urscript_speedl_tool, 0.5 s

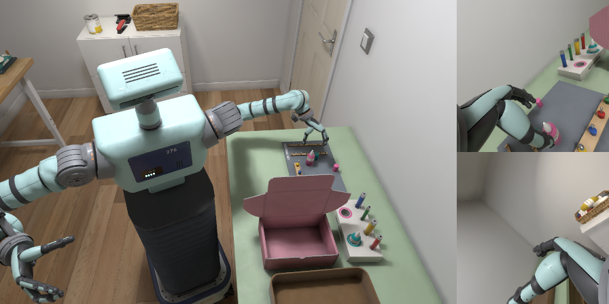R -320 535 232, 99 -10 10, 10 2 -99, 81, tips 13 -10 103, 18 89 104, 3 90 105. L 343 872 888, -7 95 -30, -97 1 25, 62, tips 13 -2 105, 20 -77 106, 5 -76 106. Base. Camera 1804, -1 72 70, 100 2 0

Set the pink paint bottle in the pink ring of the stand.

speedl(in_tool([0.000, 0.000, 0.000, 0.00, 0.00, 0.00]), a=5) # right
rq_move(0) # right
set_thumb([0.000, 0.000, 0.000]) # right
set_index([0.000, 0.000, 0.000]) # right
set_middle([0.000, 0.000, 0.000]) # right
speedl(in_tool([-0.009, 0.000, 0.029, 0.01, 0.01, -0.05]), a=5) # left
rq_move(72) # left
set_thumb([0.000, -0.006, 0.000]) # left
set_index([0.000, 0.005, 0.000]) # left
set_middle([0.000, 0.010, 0.000]) # left
set_base([0.000, 0.000, 0.000])
